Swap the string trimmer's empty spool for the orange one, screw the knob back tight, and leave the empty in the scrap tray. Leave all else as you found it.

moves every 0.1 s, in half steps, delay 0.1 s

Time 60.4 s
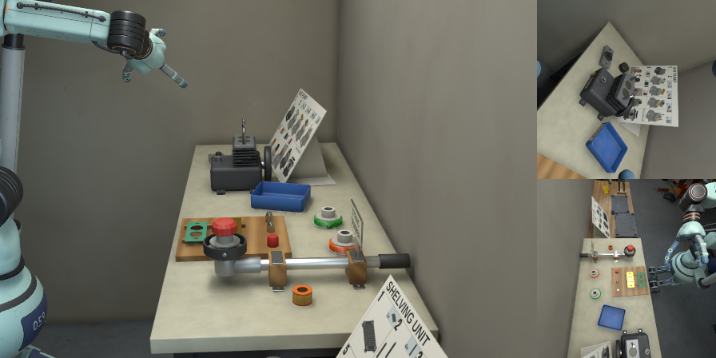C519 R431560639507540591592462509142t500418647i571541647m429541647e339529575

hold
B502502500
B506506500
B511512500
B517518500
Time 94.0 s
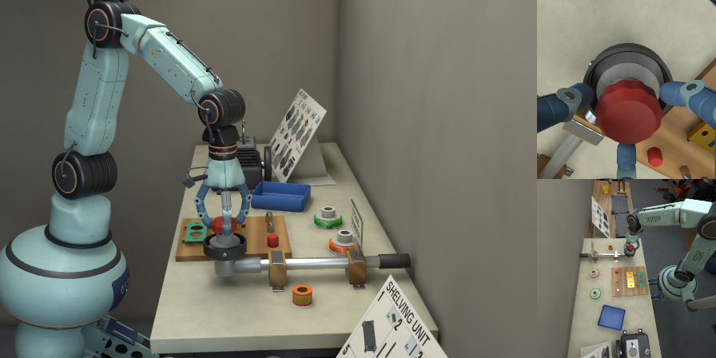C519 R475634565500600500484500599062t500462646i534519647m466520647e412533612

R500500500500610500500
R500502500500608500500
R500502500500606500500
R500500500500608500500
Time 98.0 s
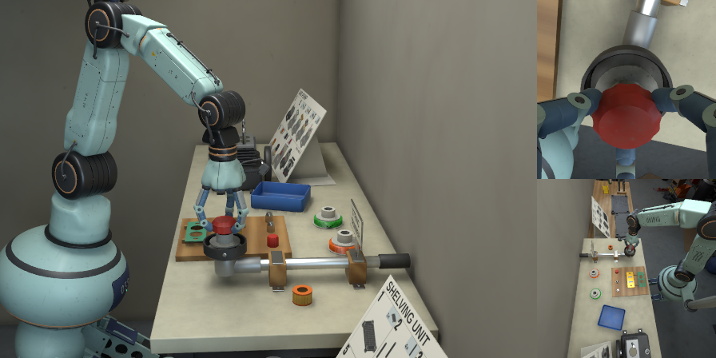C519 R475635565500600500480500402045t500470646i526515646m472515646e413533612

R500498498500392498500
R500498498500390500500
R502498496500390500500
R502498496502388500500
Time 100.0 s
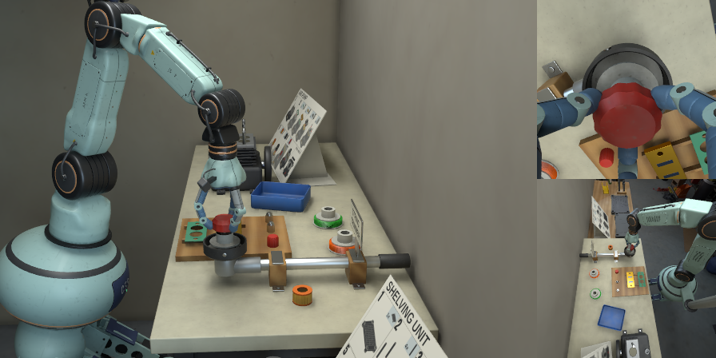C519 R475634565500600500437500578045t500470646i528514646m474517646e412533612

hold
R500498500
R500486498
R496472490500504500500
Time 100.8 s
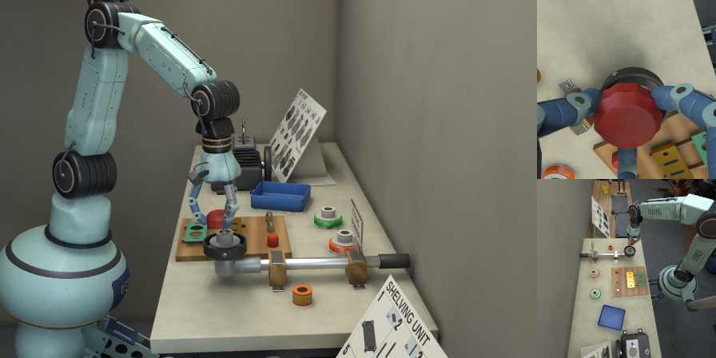C519 R473628556500600500443500582045t500470646i527515646m473516646e413533611

R478532409498526500500
R482558423498522500500
R487582446498516500500
R493598466498510500500i460480474
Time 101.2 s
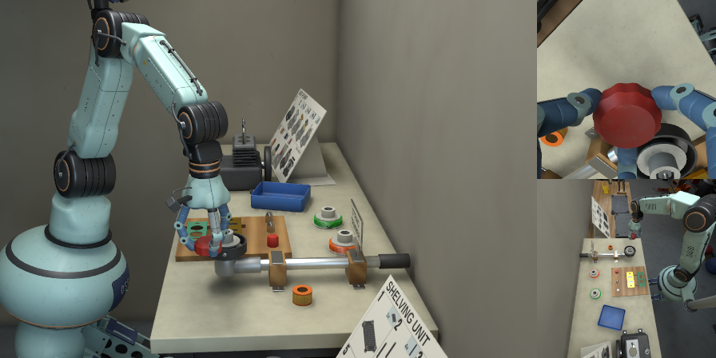C519 R468636535500600500462500592045t500470646i527515646m473516646e419537600

R496600482
R498592492500502500500
R500568498
R500542500
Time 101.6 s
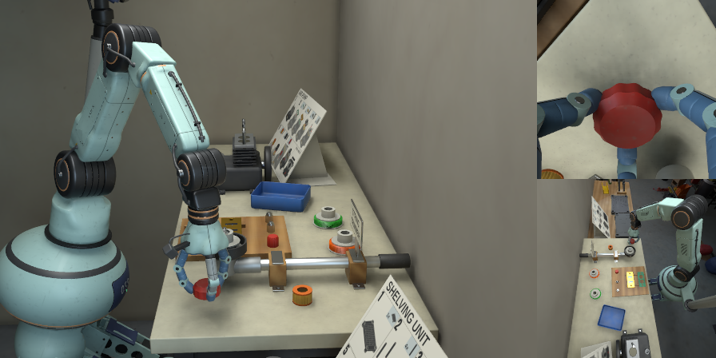C519 R467655531500600500465500594045t500470645i527515646m473516646e426543590

R500520500498500500500
hold
hold
hold
R500506500
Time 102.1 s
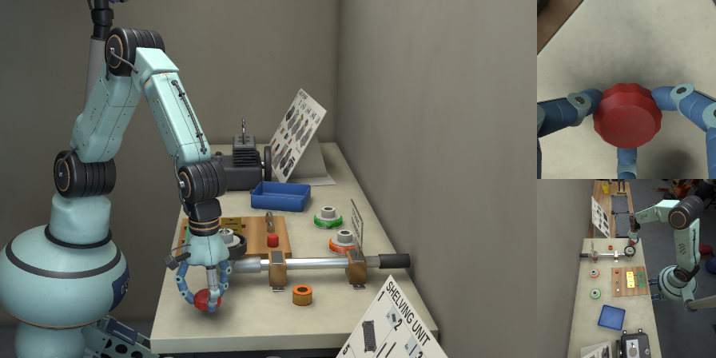C519 R467661531500600500465500594045t500470645i527515646m473516646e428545588

R500512500
R500518500
R500520500
R500518500
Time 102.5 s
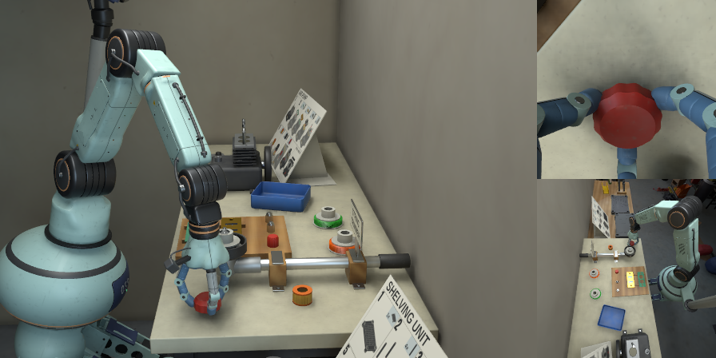C519 R467664531500600500465500594045t500470645i527515646m473516646e428546587

R500514502
R500508500
R500502500
hold
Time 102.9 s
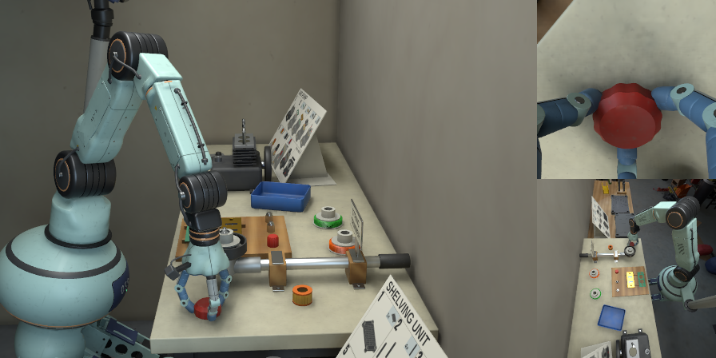C519 R467667531500600500465500594045t500470645i527515646m473516646e429547586

hold
Rt500516494i477488490m522488491
R500500500t500499500i499500500m501500500
Rt500498500i502501500m499501500
R500496500t500496500i503502500m497502500
R500486500t500493500i507504500m494504500
R500472500t500492501i506504500m493503500
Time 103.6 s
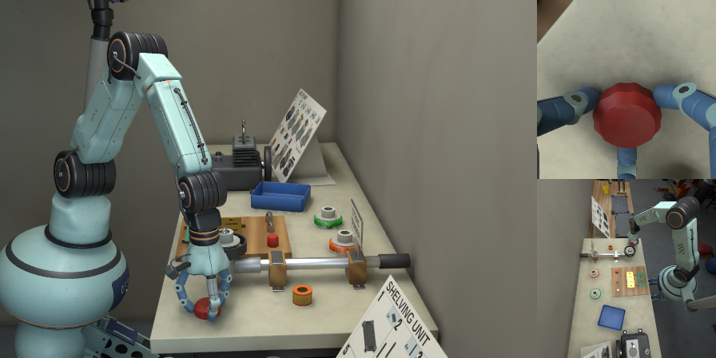C519 R467666531500600500465500594051t500467646i529516647m471517647e429547586

R500448500t500495501i504503500m496502500
R500426500
R500412504
R502406508
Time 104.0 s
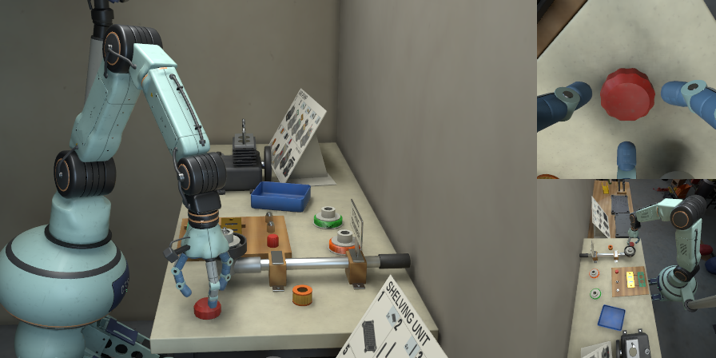C519 R467655531500600500465500594065t500460647i535520647m465520647e426543590

R504406518
R507412532t500505500i496498500m504497500
R513430554
R518450573t500504499i495497499m504497499
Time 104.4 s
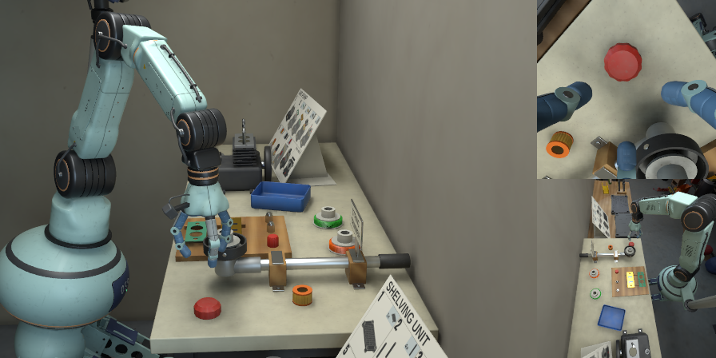C519 R468635536500600499465501594063t500461647i535520647m466520647e419537599

R520472585t500513496i484491495m516491495
R520490593t500501500i499499500m501500500
R520514589t500497501
R518532577
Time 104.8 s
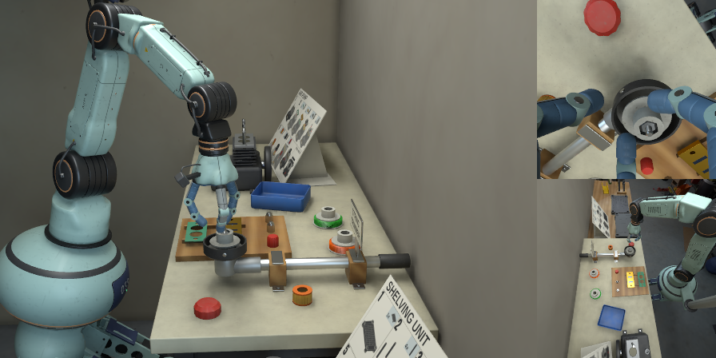C519 R472627554500600499465501594040t500471645i524514644m476514644e413533610

R513544546i503502501
R506548518
R502540504
R500528500
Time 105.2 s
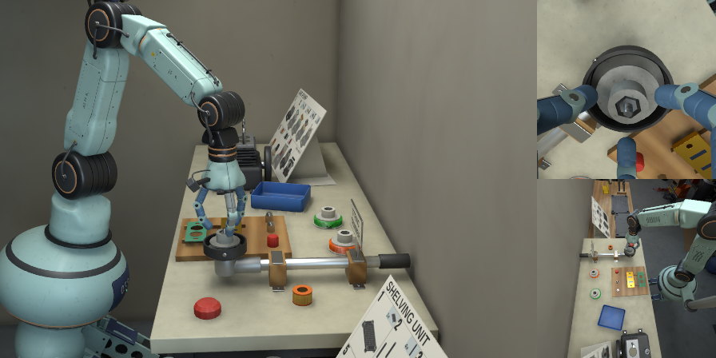C519 R475636565500600499465500594054t500465646i530517647m470517646e413533612

R500514500
hold
hold
Rt500504500i496497500m504498500
hold
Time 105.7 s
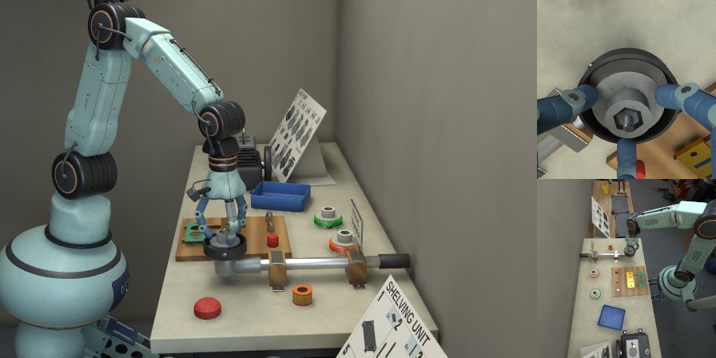C519 R475640565500600500465500594054t500465646i530517647m470517646e415534611

R498500500t500504500i495497500m504498500
Rt500504500i495498500m504498500
Rt500504500i495498500m504498500
Rt500504500i495498500m504497500
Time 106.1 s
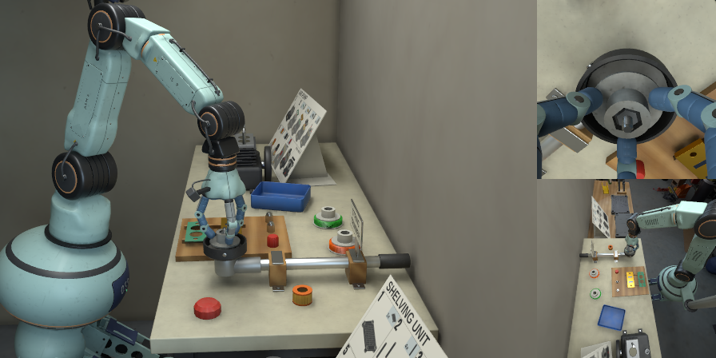C519 R475640565500600500465500594044t500469646i526515647m474515646e414534611

Rt500504500i495497500m504497500
Rt500504500i495497500m504498500
Rt500504500i500500499m499500500
Rt500502500i495497498m504498499
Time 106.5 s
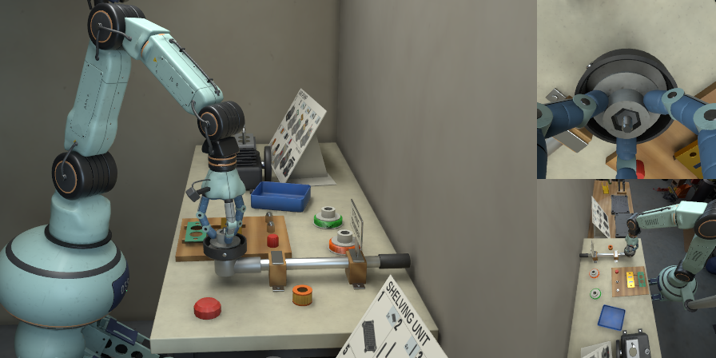C519 R475640565500600500465500594034t500475647i521512647m478513647e414534611

Rt500507497i487493494m512493495
Rt500513494i480488490m520489490
Rt500515493i478487488m521488489
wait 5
R500496500
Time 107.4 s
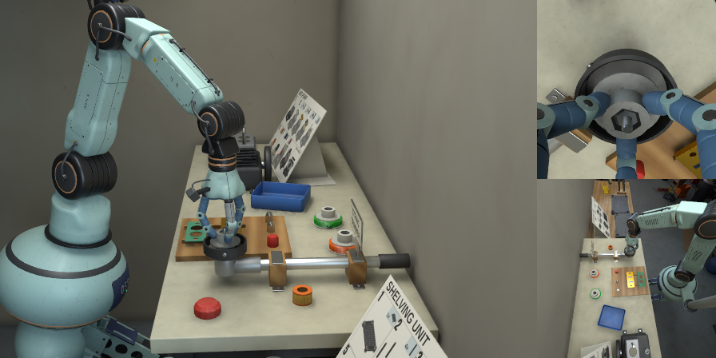C519 R475640565500600500465500594031t500477646i520511646m479512646e414534611

R500484500
R500470500
R500454500
R502440502
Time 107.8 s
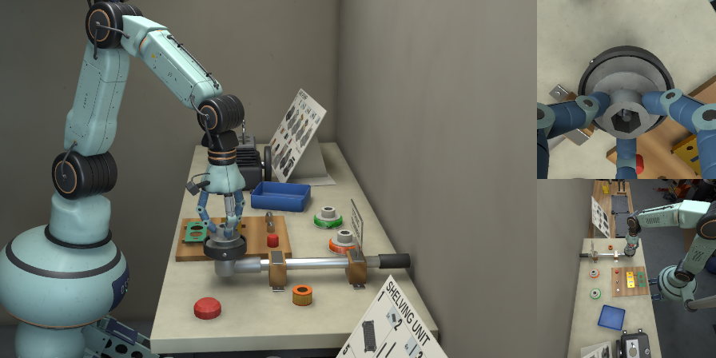C519 R475635565500600500465500594031t500477646i520511646m479512646e413533612

R504430518500500496500
R509426538498500492500
R516444566496500486500
R522468591497500480500
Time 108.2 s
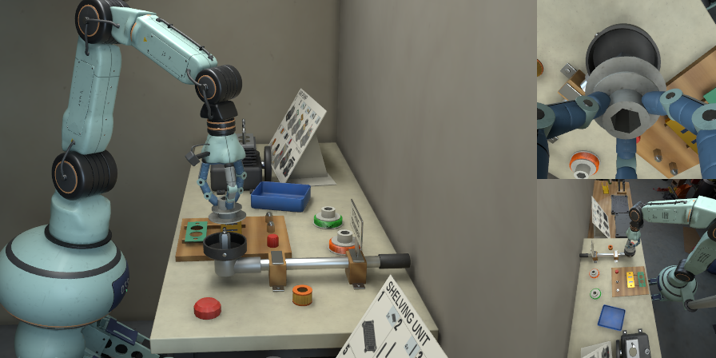C519 R476620571505600498465503594031t500477646i520511646m479512646e406531617

R523486603497500476500
R525494605499500476500
R525498605501500480500
R527500605500500484500
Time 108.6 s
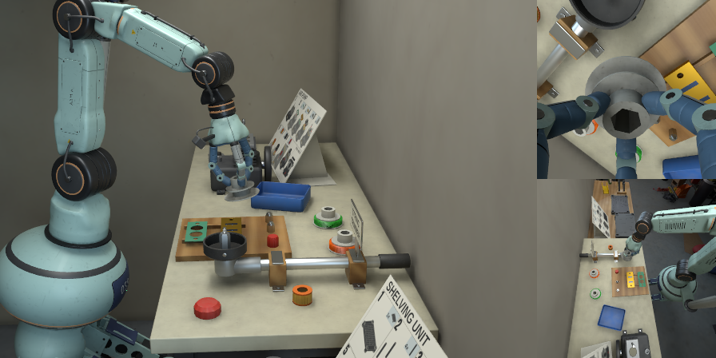C519 R482617593522598496467511594031t500477646i520511646m479512646e392529623

R527502605504500488500i479489489
R527502603508498492500
R529502605508498494500
R529504603510498498500
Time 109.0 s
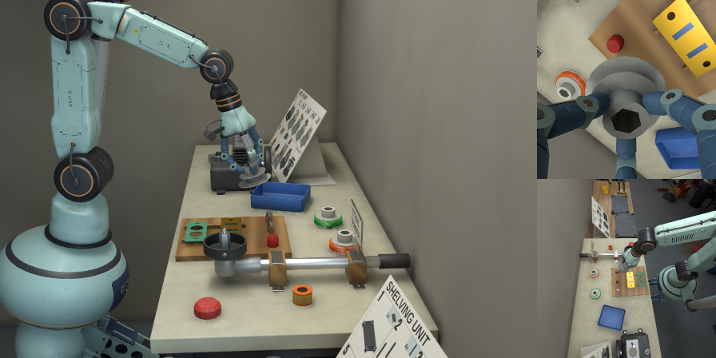C519 R488617617529596498467512594031t500477646i520512646m479512646e387529620

R529510603510498500500
R529514603510498500500
R529516605508498502500
R529516603506500504500
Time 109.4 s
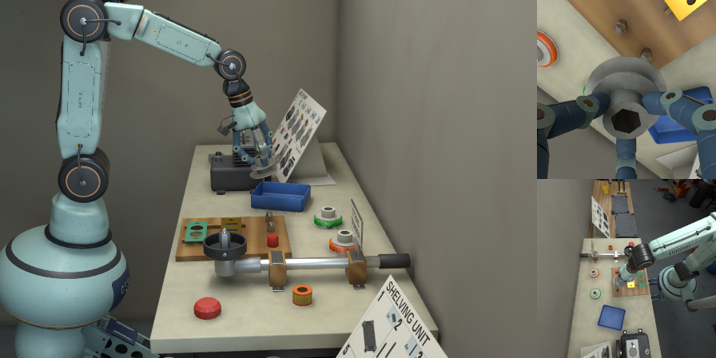C519 R494619637530595504466506594031t500477646i520512646m479512646e395529617

R531518605504500510500
R529516603500498516500
R529518603497498520500
R529524601495500524500
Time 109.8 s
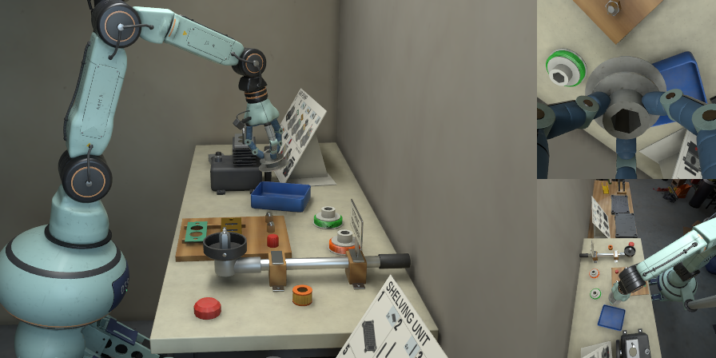C519 R500622663520598505465503594031t500477646i520512646m479512646e411532622

R529538597495500524500
R528554587495500520500
R520572565498500514500t500512494i482490491m518492491
R513582542498500510500t500510496i485492493m515493493
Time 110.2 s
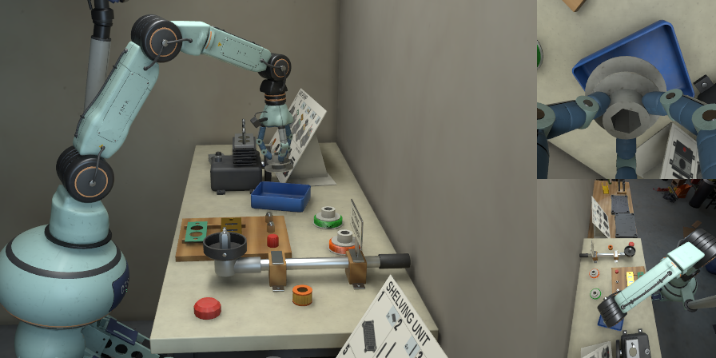C519 R505630681505600501465501594031t500477646i520512646m479512646e431543636

R505564522t500511495i483491492m517492492
R502540508t500513495i481490491m519491491
R498520500502500500500t500515494i479489489m521489490
hold
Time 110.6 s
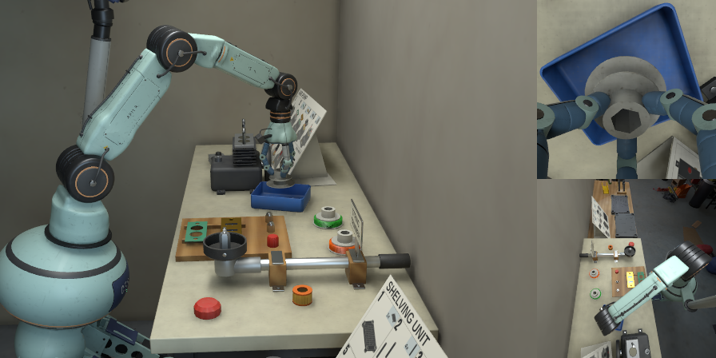C519 R507645687500600500465500594031t500477646i520512647m480512646e439550643

R500500498t500512495i482490491m517491492
Rt500509496i485492493m514493493
hold
hold
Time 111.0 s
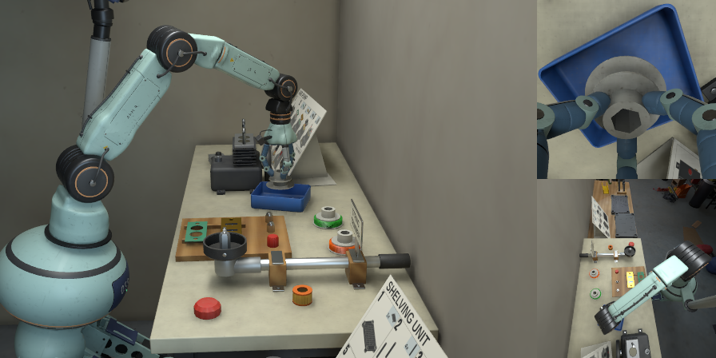C519 R507645687500600500465500594031t500476646i520511647m480512646e439550642

R500510500t500510496
R502524502
R504540502
R504550502
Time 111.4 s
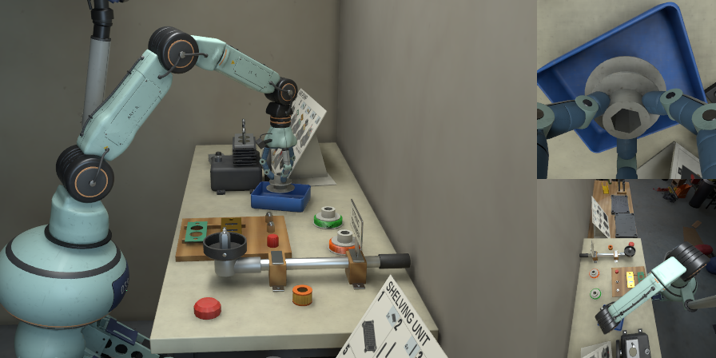C519 R507649687500600500465500594031t500476646i520511647m480512646e440550643

R504544502
R502530502
R500522500
R500516500
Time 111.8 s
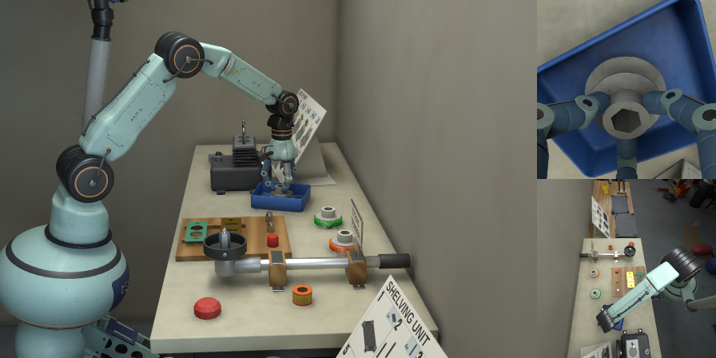C519 R508657687500600500465500594031t500476646i520511647m480512646e443554645

R500510500
hold
Rt500512495i482492492m516491493
Rt500513494i480491490m518490491
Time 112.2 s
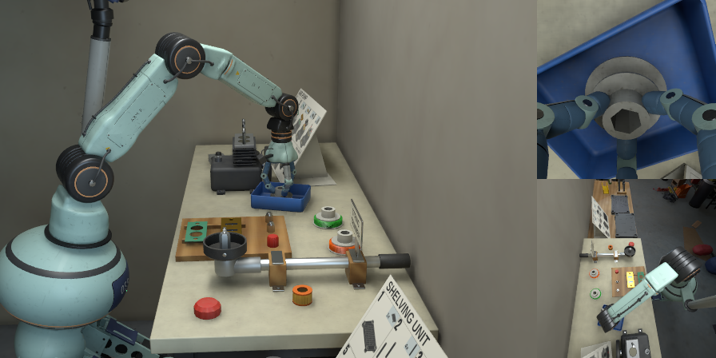C519 R508659687500600500465500594031t500476646i520511647m480512646e444554645

Rt500511496i484493493m515492494
R500502500t500503499i495497498m505498498
Rt500499500i501500500m499501500
R500500500t500497500i503501500m498502500
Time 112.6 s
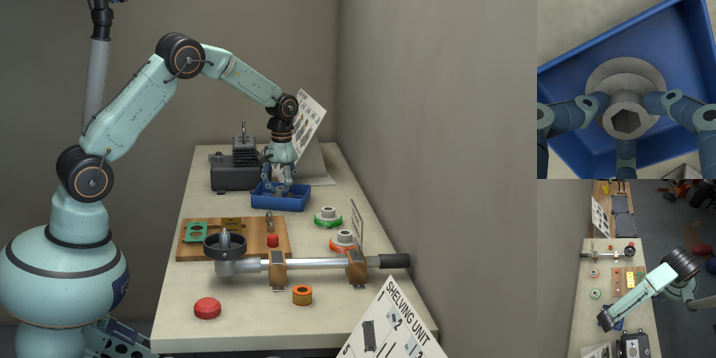C519 R508659687500600500465500594032t500476646i520512647m479512646e444554645

R500496500t500495500i504502500m496502500
R500484500t500488500i512506500m490506500
R500468498t500491500i510505500m492505500
R502440494500500498500i506504500m495503500
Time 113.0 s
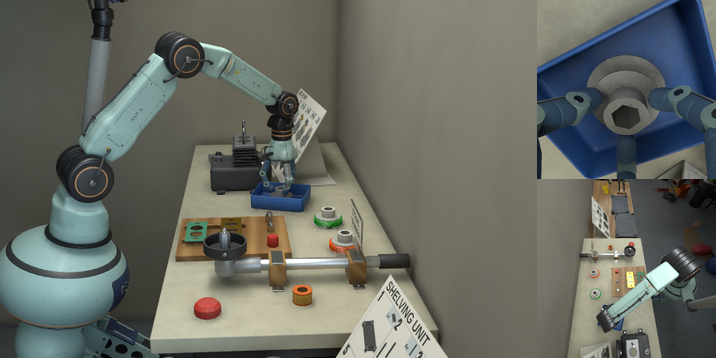C519 R508656687500600500465500594049t500467646i528516647m472516646e443554645

R506418486500502496500
R515416462502502490500t500500501
R526428437504504482500
R534448419507506476500
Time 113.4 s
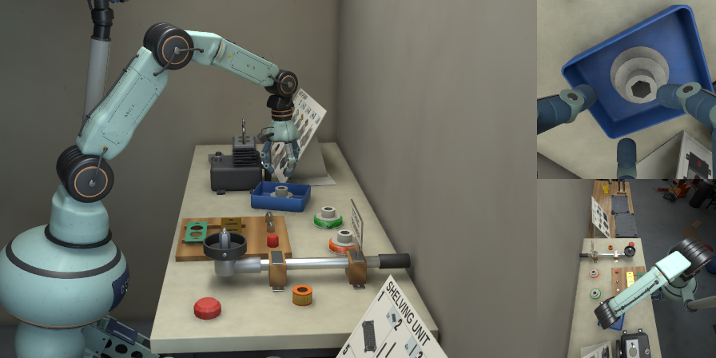C519 R510642683504600501466500594056t500464646i531518647m469518646e438548640

R538466411507506474500
R541478405507506474500
R541486405507508474500
R541488405505508480500
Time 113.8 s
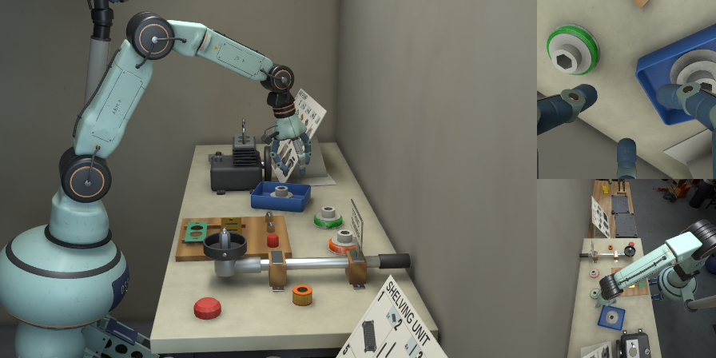C519 R520632661525596507472501596056t500464647i531518647m469518646e429540629

R543490403500508488500
R545500403496508500500
R545508405496506512500
R549510403495506522500
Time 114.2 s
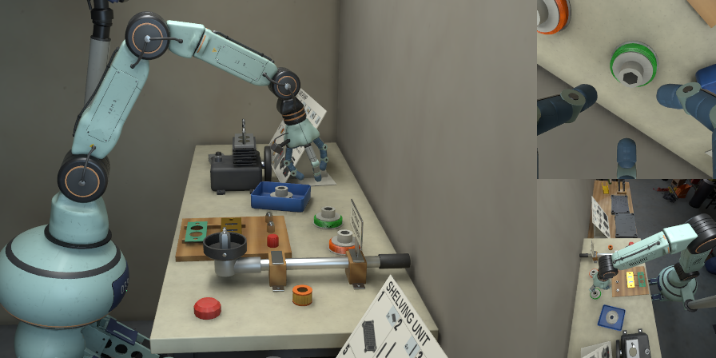C519 R529631640530595505477502597056t500464647i531518647m469518646e429540624

R547512405495508528500
R547520405497508528500
R544530409497506526500
R538550425495506522500
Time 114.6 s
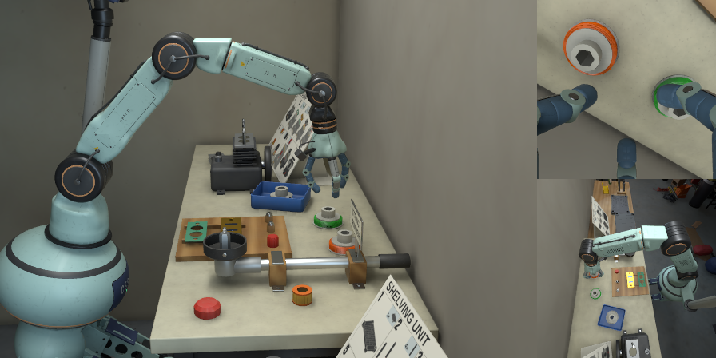C519 R539635619511599502482500598056t500464647i531518647m469518646e445551619

R527564445496504516500
R515554470498502508500
R504538490
R500520498
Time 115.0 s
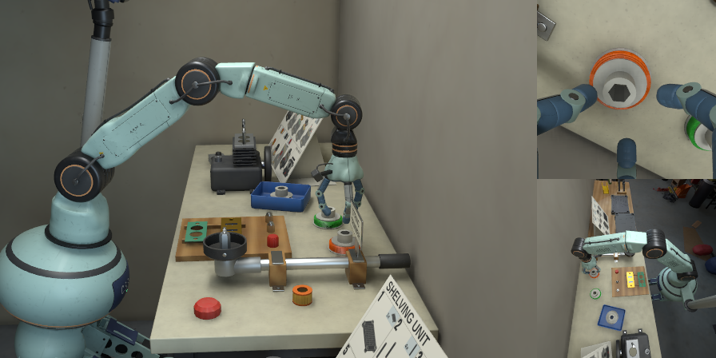C519 R544646608500600500484500599056t500464647i531518647m469518646e459565614

hold
hold
hold
R506514498
R510530496
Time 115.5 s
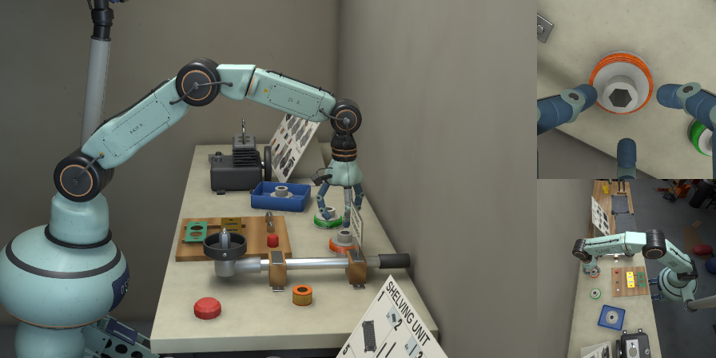C519 R544648608501600500485500599056t500464647i531518647m469518646e459565614

R512538496
R508540496t500506500i496497500m504498501
R504536498
R502528500t500506500i496497500m504497500
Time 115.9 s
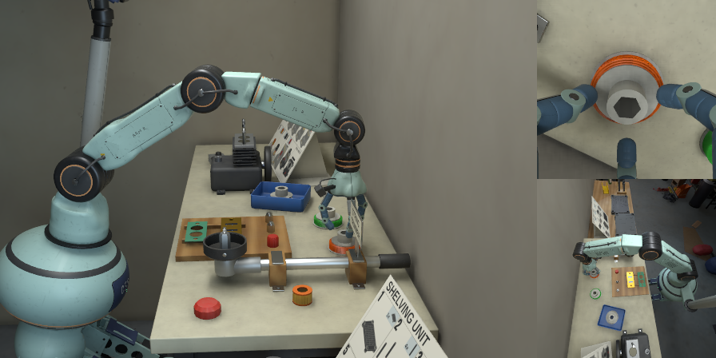C519 R546656607500600500485500599054t500466647i531518647m470518647e462570614

R500516500t500506500i495497500m505497500
R500504500t500506500i495497500m505497500
Rt500506500i495497500m505497500
Rt500506500i495497500m505497500
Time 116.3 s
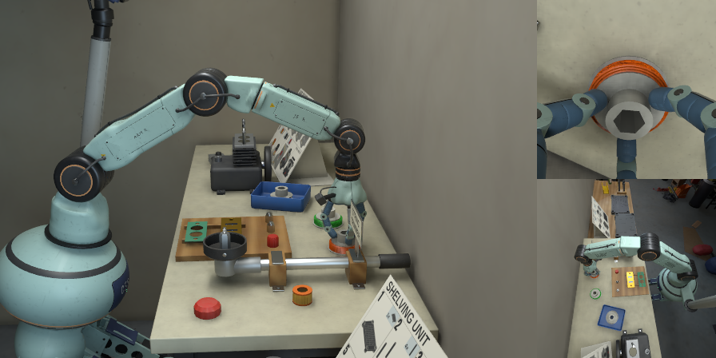C519 R546660607500600500485500599039t500474647i525514647m475514647e463571614

Rt500506500i498499500m505497500
Rt500504498i495497498m505497498
Rt500509495i487492494m513493494
Rt500512494i483490492m516491492
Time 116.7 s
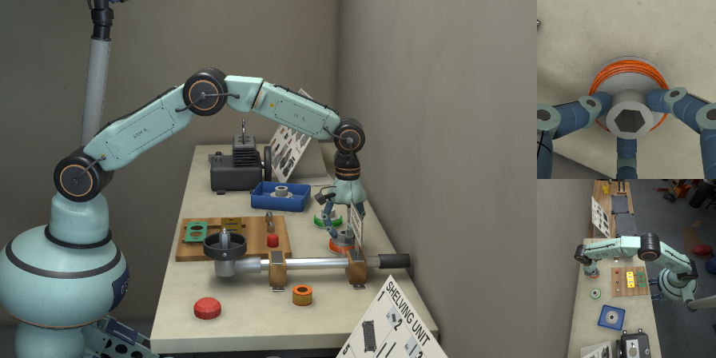C519 R546660607501600500485500599033t500478648i523513647m478513648e463571614

R500496500i484491493
R500484500
R500468500
R500442500i485491493
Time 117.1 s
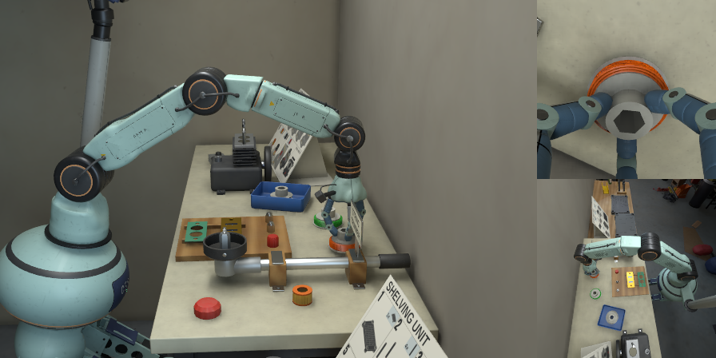C519 R546658607501600500485500599031t500478646i522513647m479512647e463571614

R498418500t500512495i484491492m516491492
R494404498t500514494i482489491m518490491
R488402494498500498500t500515493i480488490m520489490
R476402487498500494500t500516493i480488489m520488489
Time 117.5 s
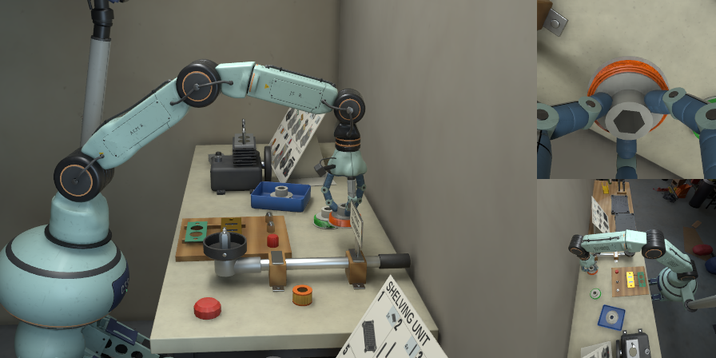C519 R546639607501600500485500599031t500479646i522512646m479512647e459566614

R462408481498500490500
R443422470496500484500
R429440460495500480500
R417460454495500476500
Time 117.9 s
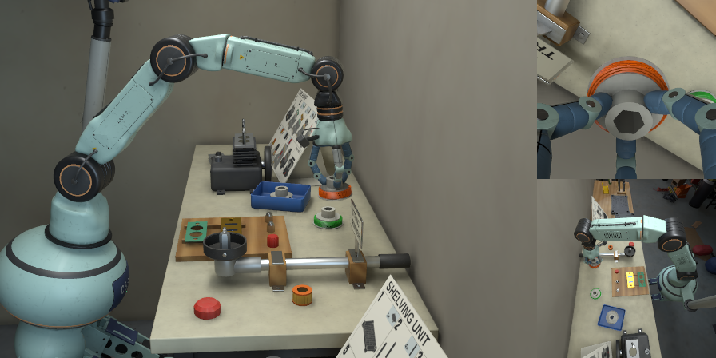C519 R536621601511599497485504599031t500479646i521512646m479512647e446552613

R411476450495500474500
R409484450493500478500
R409488452494502484500
R409494450496502496500m521489489
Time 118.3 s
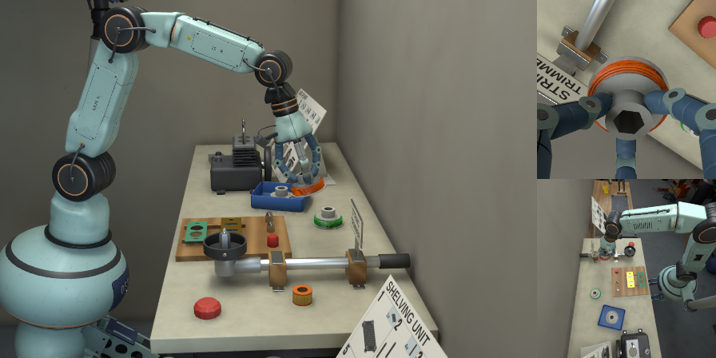C519 R517615590530595493486511598031t500479646i521512646m479512647e420535615

R411502448498500508500
R413508448502500518500
R413510448505500524500
R413512448507500526500
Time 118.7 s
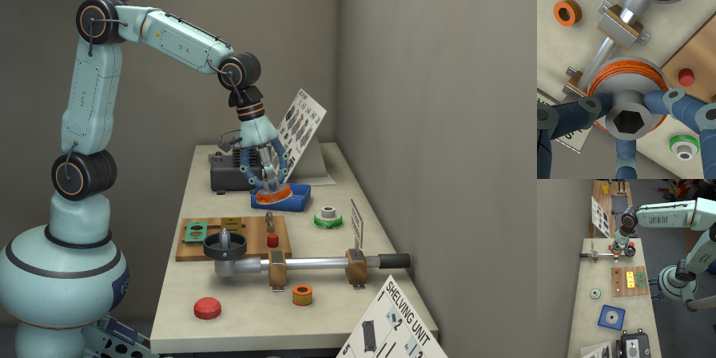C519 R498616579524597493486510598031t500479646i521512646m479512647e407531617

R415514448507500528500
R423524452507500528500
R433532456507500524500
R457534473504502516500
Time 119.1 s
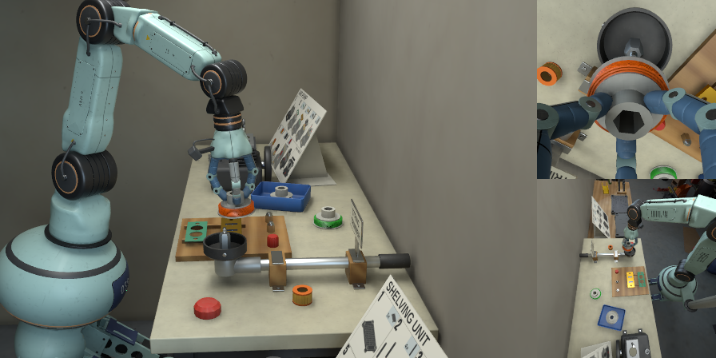C519 R479620568506600499485502599031t500479646i521512646m479512647e407531616

R480530487
R494516496500500504500
hold
R502500500
